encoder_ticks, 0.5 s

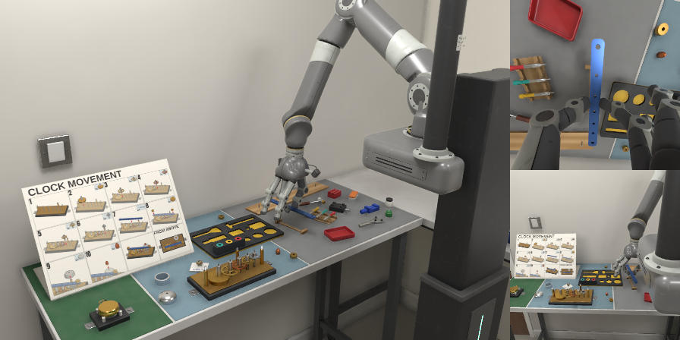R joints 6 52 27 123 -70 23 -31, 456 153 948, -1 6 -100, -16 99 6, 12, tips 0 -19 175, 30 98 175, 0 16 177, -30 98 175. Torso joints 982. Camera -691 1082 1599, 78 -53 -34, -56 -83 0
2119,2635,2359,3442,1252,2310,1697,12,0,-19,175,30,98,175,0,16,177,-30,98,175,982

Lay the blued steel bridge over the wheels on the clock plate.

2011,2584,2357,3462,1312,2307,1959,0,0,-2,168,30,95,176,0,-11,164,-30,94,176,981
